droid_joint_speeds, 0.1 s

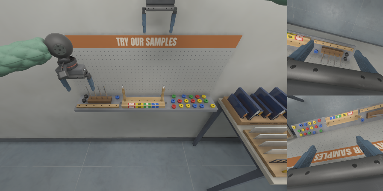R joints 114 34 -92 100 -68 97 -113, 736 -68 500, 0 0 -100, 0 100 0, 110. L joints 88 68 -82 129 94 -95 62, 592 311 275, -1 -2 -100, -1 100 -2, 110. Torso joints 745. Base. Head 0 44. Camera 146 2 658, 72 -1 -70, -1 -100 0

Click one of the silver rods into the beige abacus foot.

[0.00, 0.00, 0.00, 0.00, 0.00, 0.00, 0.00, 0.00, 0.00, -0.04, 0.01, 0.00, 0.00, -0.01, 0.04, 0.00, 0.000, 0.000, 0.000, 0.00, 0.00, 0.00]
